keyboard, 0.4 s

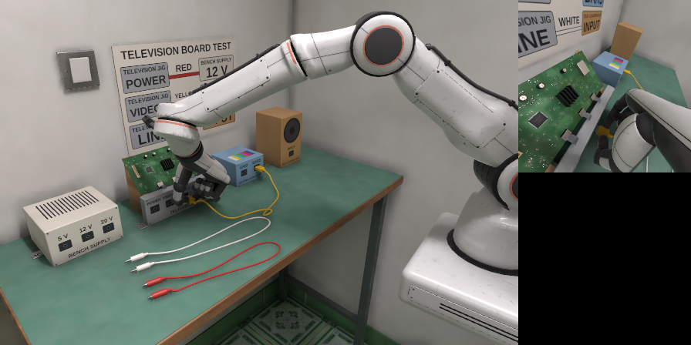R -184 476 854, -33 94 6, 63 18 75, 5, tips 24 47 154, 25 84 157, 9 64 89, -14 61 80, -32 59 72. Base. Camera 508, 0 41 91, 100 0 0

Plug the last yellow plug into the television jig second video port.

> a1 w1 x5 thumb 1 3 -2 index 1 -2 -1
